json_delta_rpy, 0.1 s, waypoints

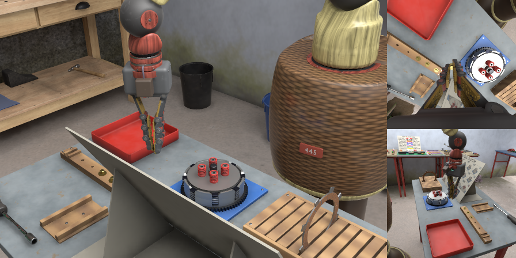R 508 -246 113, 0 1 -100, -49 87 1, 6. Camera 1154 331 620, -71 -51 -49, -57 82 -3

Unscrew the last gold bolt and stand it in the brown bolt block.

{"arm": {"position": {"x": 11.9, "y": -40.3, "z": -5.9}, "rotation": {"roll": -0.4, "pitch": 0.3, "yaw": -27.5}, "grip": 0.00}}
